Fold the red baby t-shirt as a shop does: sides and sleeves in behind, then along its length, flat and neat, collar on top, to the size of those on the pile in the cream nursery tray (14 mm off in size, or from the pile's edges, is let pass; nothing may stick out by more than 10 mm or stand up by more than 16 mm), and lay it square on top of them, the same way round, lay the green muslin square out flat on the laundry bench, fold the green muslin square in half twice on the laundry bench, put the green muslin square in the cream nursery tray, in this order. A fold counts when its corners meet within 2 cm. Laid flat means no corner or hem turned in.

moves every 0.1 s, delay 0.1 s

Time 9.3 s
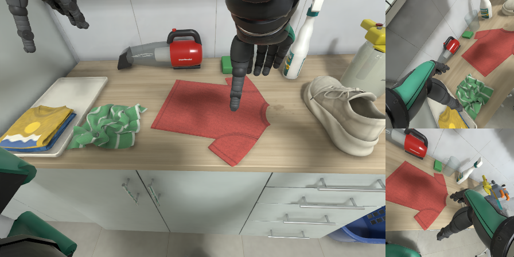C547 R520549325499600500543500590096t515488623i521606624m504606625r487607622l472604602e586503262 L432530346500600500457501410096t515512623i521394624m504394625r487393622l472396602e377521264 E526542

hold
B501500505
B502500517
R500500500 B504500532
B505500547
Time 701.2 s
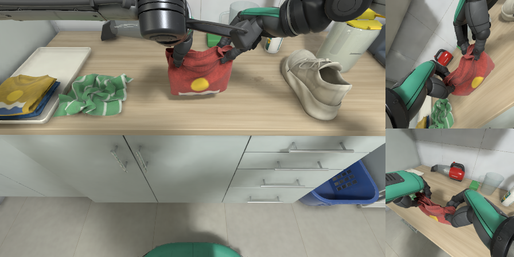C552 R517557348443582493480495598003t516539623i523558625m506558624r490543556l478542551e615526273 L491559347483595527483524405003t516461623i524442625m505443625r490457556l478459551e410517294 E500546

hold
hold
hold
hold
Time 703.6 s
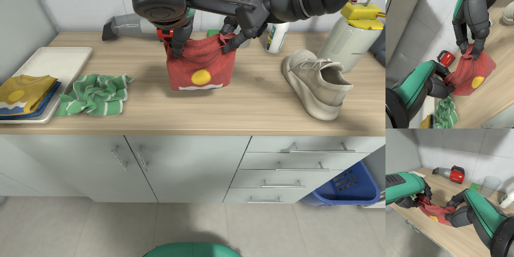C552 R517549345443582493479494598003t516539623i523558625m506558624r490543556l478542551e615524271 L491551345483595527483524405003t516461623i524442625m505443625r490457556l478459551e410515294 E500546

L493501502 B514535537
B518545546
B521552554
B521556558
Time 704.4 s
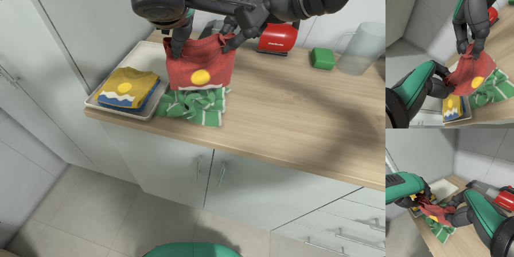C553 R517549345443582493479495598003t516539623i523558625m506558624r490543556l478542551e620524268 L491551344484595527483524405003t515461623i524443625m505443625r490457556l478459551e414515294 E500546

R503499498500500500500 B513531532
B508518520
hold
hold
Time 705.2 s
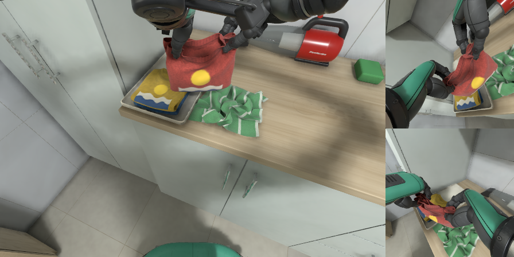C552 R517549345443582493479495598003t517539623i523558625m506558624r490543556l478542551e615524272 L491551344483595527483524405003t515461623i524443625m505443625r490457556l478459551e409515294 E500546

hold
hold
hold
hold
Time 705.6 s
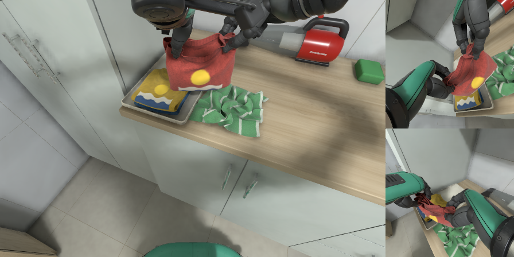C552 R517549345443582492479495598003t517539623i523558625m506558624r490543556l478542551e615524272 L491551344483595527483524405003t515461623i524443625m505443625r490457556l478459551e409515294 E500546

hold
hold
hold
R494500498499502500500 L495500499500502501500
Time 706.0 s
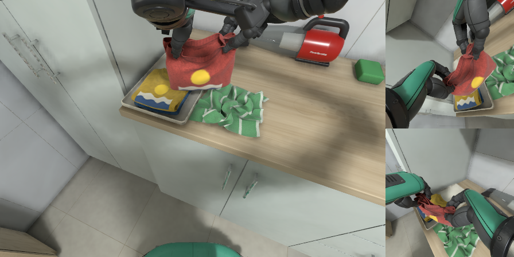C552 R517549345443582492479495598003t517539623i523558625m506558624r490543556l478542551e616524271 L491551344484595527483524405003t515461623i524443625m505443625r490457556l478459551e410515293 E500546

R488501496499503500500 L488501499499503501500
R482502494498504500500 L483502499498504501500
R480503493498505499500 L481502499498505501500
R478503493498506499500 L479502499498506501500
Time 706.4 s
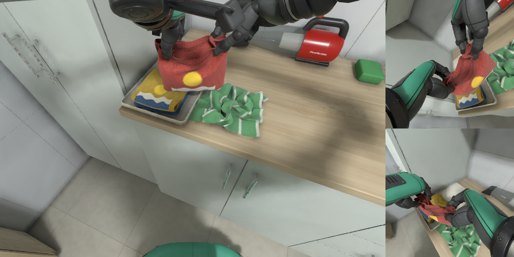C552 R511550343443582493485497599003t516539623i523558625m506558624r490543556l478542551e614523274 L485552344483595526478522405003t515461623i524443625m505443625r490457556l478459551e405516291 E500546

R477503493497507500500 L478502499498506502500
R475503492497507500500 L477502499498506502500
R475503492497507499500e484491516 L476503498498507502500
R474503492497507499500e481490517 L475503498497507502500
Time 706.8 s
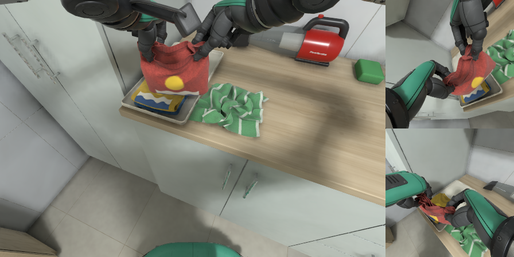C552 R501551340443582496495501600003t516539623i523558625m506558624r490543556l478542551e608521280 L476553344483595525468519407003t515461623i524443625m505443625r490457556l478459551e395519284 E500546

R474502492497507500500e481491516 L475503499497507502500
R475503492497506500500 L476503499498507502500
R476503492497506500500 L477502499498506502500
R478503493497506499500 L479502499498505501500
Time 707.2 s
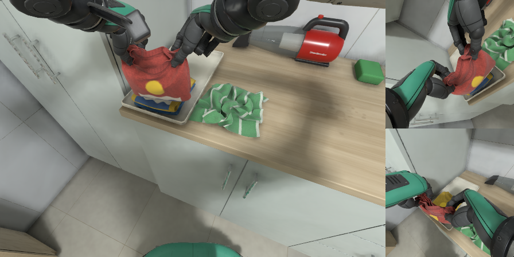C552 R490553337443582498505506600003t516539623i523557625m506558624r490543556l478542551e600517288 L465555343483596524458515410003t516461623i524443625m505443625r490457556l478459551e387521275 E500546

R480502494497506499500 L481502499498505501500
R483501495498505500500 L484502499498505501500
R486501495499504500500 L487501499498504501500
R493501497499502500500 L492501499499502501500
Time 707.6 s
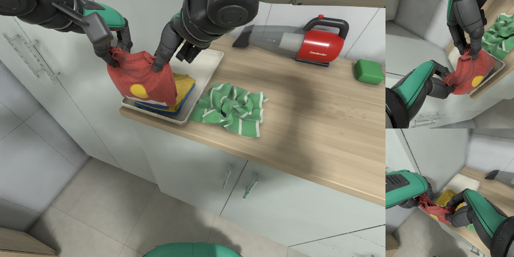C552 R481554335443582499513510599003t516539623i523557625m506558624r490543556l478542551e591516293 L457556343483596522451511413003t516461623i524443625m505443625r490457556l478459551e381524268 E500546

R498500499 L498500500
hold
hold
hold
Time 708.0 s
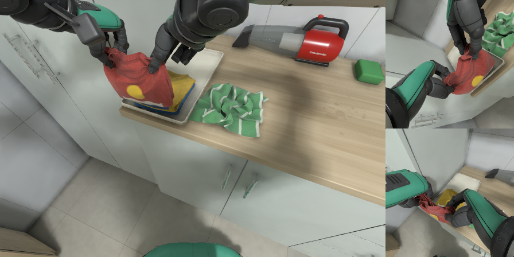C552 R480554334443582499514510598003t516539623i523557625m506558624r490543556l478542551e588515294 L456556343483596522450510414003t516461623i524443625m505443625r490457556l478459551e380524266 E500546

hold
L499499500
L499499500
R499500500 L499499500
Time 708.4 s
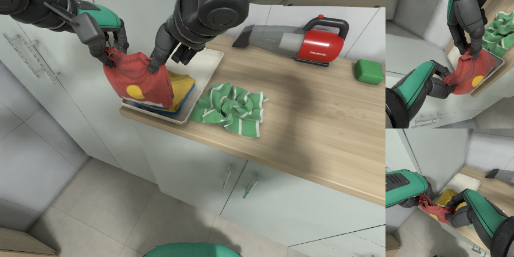C552 R480554334443582499514510598003t516539623i523557625m506558624r490543556l478542551e588515294 L455556343483596522450510414003t516461623i524443625m505443625r490457556l478459551e380524266 E500546

hold
hold
hold
hold
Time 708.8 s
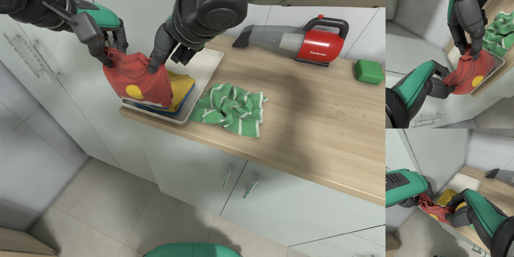C552 R480554334443582499514510598003t516539623i523557625m506558624r490543556l478542551e588515295 L455556343483596522450511414003t516461623i524443625m505443625r490457556l478459551e380524266 E500546

hold
hold
R500503498 L500503499
R499506497 L499507497
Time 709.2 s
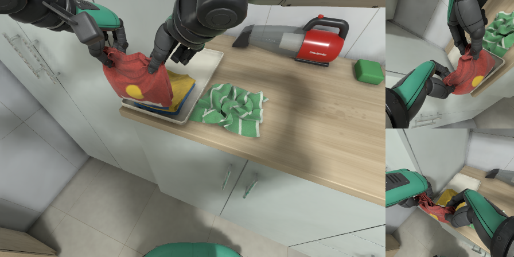C552 R480554334443582500514510598003t516539623i523557625m506558624r490543556l478542551e588515295 L455556343483596522450511414003t516461623i524443625m505443625r490457556l478459551e380524266 E500546

R499508497e500499500 L499509497
R499509497 L499508497e498498496
R499508498 L499509498e497500496
R500509498 L499508498e498502497
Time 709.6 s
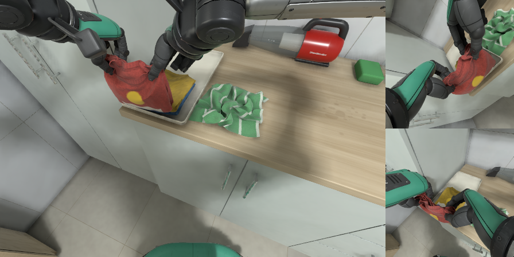C552 R479558333443582500514510598003t516539623i523557625m506558624r490543556l478542551e588516295 L455560342483596522450511414003t516461623i524443625m505443625r490457556l478459551e380525265 E500546

R500510498 L499510498
R499506499 L500507500
R500507499 L500508499
R500506500 L500506500
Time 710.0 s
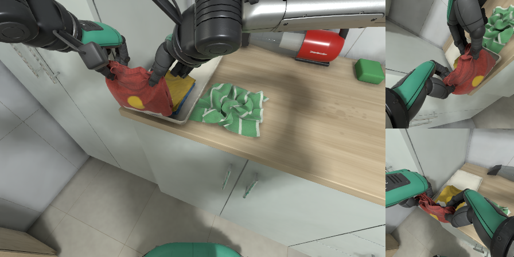C553 R479561332443582500514510598003t516539623i523557625m506558624r490543556l478542551e588517295 L455564341482596522450510414003t516461623i524443625m505443625r490457556l478459551e379525264 E500546

R501505502499500500500 L501505502
R502504504498500500500 L502504504499500501500
R503503507 L503504507498500501500
R504502509498500500500 L504503509498500501500
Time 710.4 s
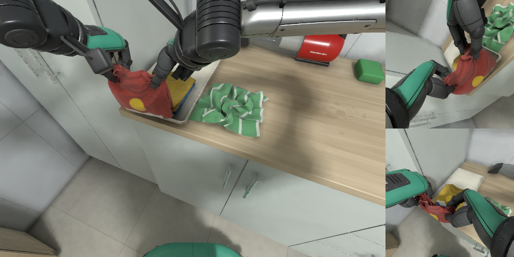C552 R480564334443582498514512598003t516539623i523557625m506558624r490543556l478542551e588518295 L455566342482596521450509414003t516461623i524443625m505443625r490457556l478459551e380526265 E500546

R505503510498500501500 L505503509498500501500
R505504510497500501500 L504503510498500502500
R505504511496500500500 L504504511497500502500
R505504512496500500500 L505505511497500502500
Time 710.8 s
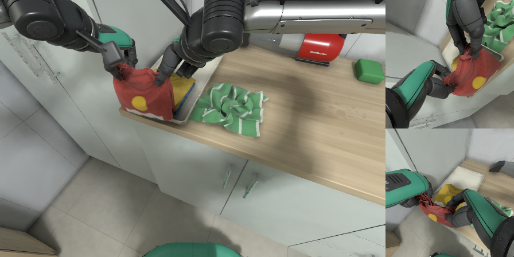C552 R481565338443582495514516598003t516539623i523557625m506558624r490543556l478542551e589520295 L457568347480596517450505414003t516461623i524443625m505443625r490457556l478459551e382526270 E500546

R504505512496500501500 L505505511497500502500
R505506512496501501500 L505505512497500502500m500509496
R505507513496501500500 L505505512497500502500
R505507513496500500500e498500501 L505506512497501503500
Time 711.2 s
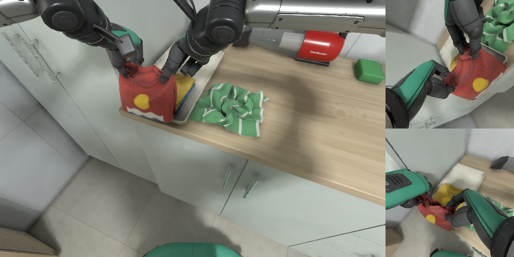C553 R483568343442581490514522596003t516539623i523557625m506558624r490543556l478542551e589522295 L459570352477597512450499413003t516461623i524443625m506443625r490457556l478459551e387525276 E500546

R505507512496500501500 L505507512497500503500
R505508512496500501500 L505507512497500503500
R505509512496500501500 L505508512497500502500
R505509512496500500500 L504508511497500502500
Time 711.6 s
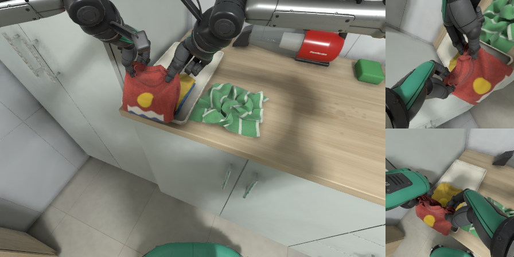C552 R485571349441579484514529595003t516539623i523557625m506558624r490543556l478542551e588524296 L461573357473596507450492414003t516461623i524443625m506443625r490457556l478459551e392525282 E500546

R505508512497500500500 L504508510497500503500
R504508511497500501500 L505507510497500503500e512496510
R504508509497500501500 L504507509498500502500
R504507509497500500500 L504506509499500501500
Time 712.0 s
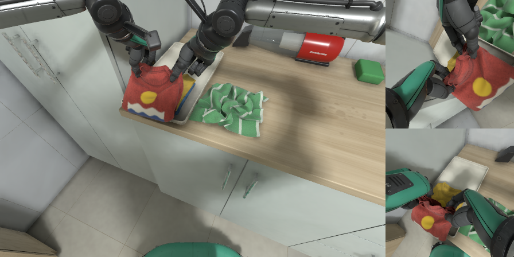C552 R487575353440578480513534593003t516539623i523557625m506558624r490543556l478542551e588526297 L463577361469595502450486414003t516461623i524443625m506443625r490457556l478459551e398525287 E500546

R504507508498500500500 L503506508498500501500
R503507508498500500500 L503505508498500501500
R503506508498499500500 L502505507499499501500
R503505507498499500500 L503505506499499501500
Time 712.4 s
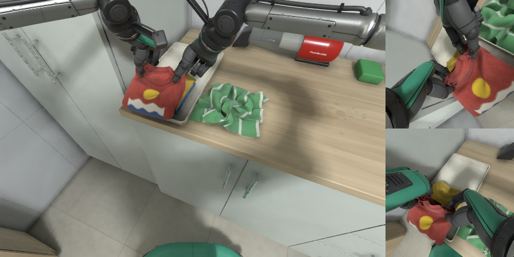C552 R489579357440577477513537592003t516539623i523557625m506558624r490543556l478542551e586529297 L464580365468595499451483415003t516461623i524443625m506444625r490457556l478459551e402526290 E500546

R502504506 L502505506499500501500
R502504505499500500500 L502504505499500501500
R502504504498500500500 L502503504499499501500
R502503504 L501503504
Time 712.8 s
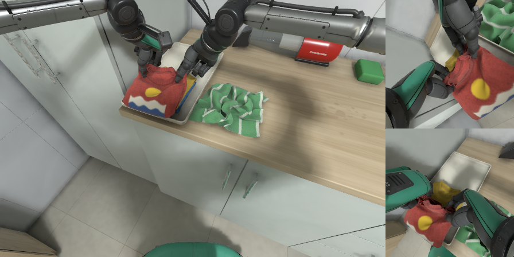C552 R490581360440576475512540591003t516539623i523557625m506558624r490543556l478542551e585530298 L465582367466594497452480414003t516461623i524443625m506444625r490457556l478459551e405526293 E500546

R501502503 L501502503499500500500
hold
L500499499
hold
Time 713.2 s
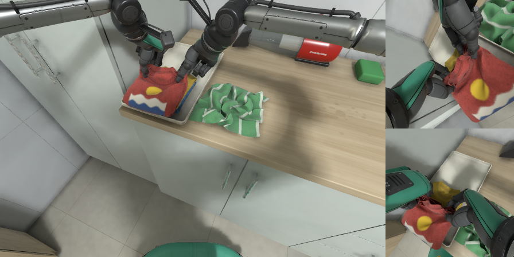C552 R490581361440576474512540591003t516539623i523557625m506558624r490543556l478542551e584531298 L465583368466594496452479415003t516461623i524443625m506444625r490457556l478459551e406527294 E500546

hold
hold
R501500501 L500500502
R501501503499500501500 L501501504
R501502504 L502502505499500501500
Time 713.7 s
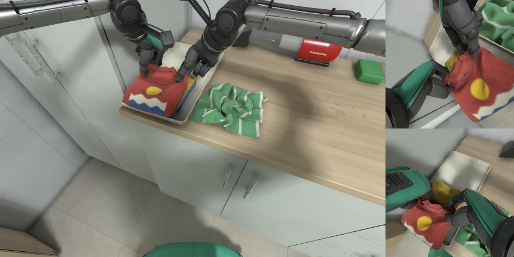C552 R490582361440576474512540591003t516539623i523557625m506558624r490543556l478542551e584531298 L465583369466594496452479415003t516461623i524443625m506444625r490457556l478459551e406527294 E500546

R502503505499499500500 L502502505
R502503505 L503502505
R502503505499500500500 L502503506499500501500
R502502505 L502503506
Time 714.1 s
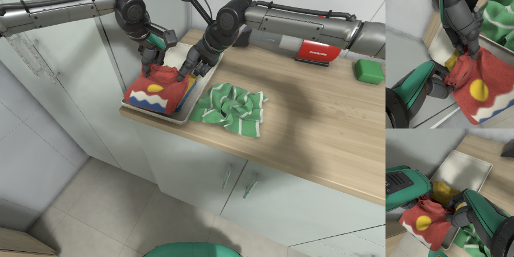C552 R491583363440575472511542590003t516539623i523557625m506558624r490543556l478542551e583532299 L466584371465594495453478415003t516461623i524443625m506444625r490457556l478459551e409527295 E500546

R502502505499500500500 L502502505
R502502505499500500500 L502501505
R501502504 L502501504499500500500
hold
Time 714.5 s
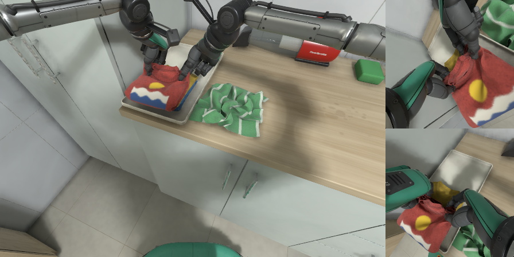C552 R492584365440575471511543589003t516539623i523557625m506558624r490543556l478542551e582533299 L467585373465593494453477415003t516461623i524443625m506443625r490457556l478459551e412528297 E500546

hold
hold
hold
R500498498 L499499499501500500500
R499496497 L498497497
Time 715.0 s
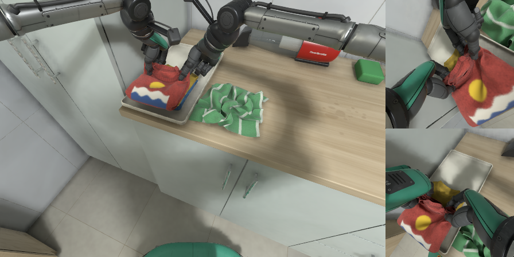C552 R492584366440575471511543589003t516539623i523557625m506558624r490543556l478542551e582534299 L467585373465593493453476415003t516461623i524443625m506443625r490457556l478459551e413528297 E500546

R499495496501500500500 L498495496501500499500
R498494495502500500500 L498495495502500499500
R498493494502500499500 L498494494502501499500
R498492494502500499500e504491498 L497493494
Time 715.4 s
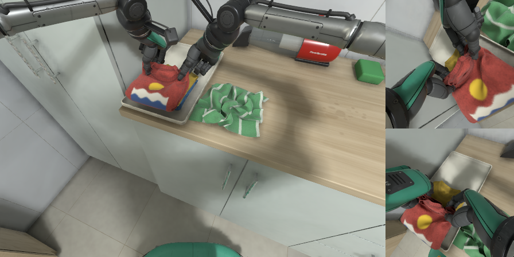C552 R491582364440575473511542590003t516539623i523557625m506558624r490543556l478542551e583533299 L466583372466594496453479415003t516461623i524443625m506443625r490457556l478459551e410528296 E500546

R498492494503500500500 L498493494502500499500
R498492494503501500500 L497492493503500498500
R497490493503501500500 L497491493503501498500
R497489492503501499500 L497490493502501498500
